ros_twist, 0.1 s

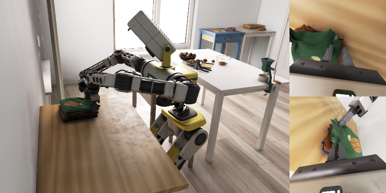R 367 -377 66, 20 92 -35, 57 19 80, 7. L 377 -216 61, -1 -22 -98, 7 97 -22, 29. Base. Camera 728 1042 710, -44 -80 -41, -88 47 3

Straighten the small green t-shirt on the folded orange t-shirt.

right_twist: {linear: {x: 0.004, y: 0.004, z: 0.010}, angular: {x: 0.00, y: 0.00, z: 0.00}}
right_gripper: {position: 0.024}
left_twist: {linear: {x: 0.000, y: 0.000, z: 0.000}, angular: {x: 0.00, y: 0.00, z: 0.00}}
left_gripper: {position: 0.029}
cmd_vel: {linear: {x: 0.000, y: 0.000}, angular: {z: 0.00}}
